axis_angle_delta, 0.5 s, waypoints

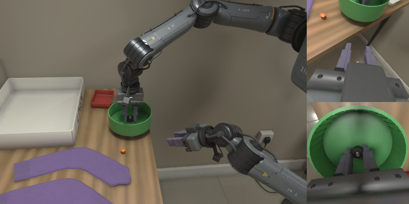R 634 -231 50, 0 0 -100, 100 -7 0, 26. L 493 -81 55, 55 -62 -56, -74 -67 0, 32. Base. Camera 716 547 649, -18 -81 -56, -98 18 5

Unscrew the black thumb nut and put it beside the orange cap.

right position: 0.0 0.5 3.4; rotation: -0.01 -0.98 -0.20 2.3; gripper: 0.0
left position: 0.0 0.0 0.0
base: 0.0 0.0 0.0
